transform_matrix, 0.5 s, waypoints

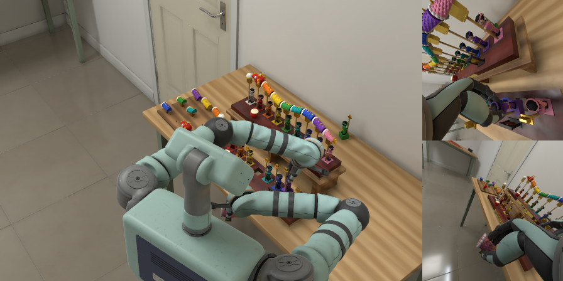R 297 108 140, -14 20 -97, 89 46 -3, 13, tips 13 26 104, 21 52 105, 5 52 105. L 558 43 123, -29 18 -94, -84 -51 16, 14, tips 13 -25 104, 20 -50 105, 6 -53 105. Base. Camera -549 -496 1381, 58 46 -67, 61 -80 -2
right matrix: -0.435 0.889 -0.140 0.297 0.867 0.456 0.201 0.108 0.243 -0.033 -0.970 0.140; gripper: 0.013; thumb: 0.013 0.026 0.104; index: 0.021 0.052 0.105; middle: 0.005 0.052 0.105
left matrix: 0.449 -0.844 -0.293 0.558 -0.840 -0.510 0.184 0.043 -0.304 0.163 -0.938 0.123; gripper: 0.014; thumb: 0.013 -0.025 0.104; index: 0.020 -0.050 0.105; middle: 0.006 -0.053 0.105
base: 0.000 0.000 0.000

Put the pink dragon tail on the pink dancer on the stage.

right matrix: -0.429 0.893 -0.133 0.297 0.870 0.449 0.202 0.108 0.241 -0.029 -0.970 0.140; gripper: 0.000; thumb: 0.014 0.036 0.101; index: 0.020 0.048 0.104; middle: 0.005 0.048 0.103
left matrix: 0.449 -0.845 -0.290 0.558 -0.841 -0.510 0.182 0.043 -0.301 0.162 -0.940 0.120; gripper: 0.000; thumb: 0.013 -0.031 0.102; index: 0.019 -0.047 0.104; middle: 0.005 -0.048 0.104
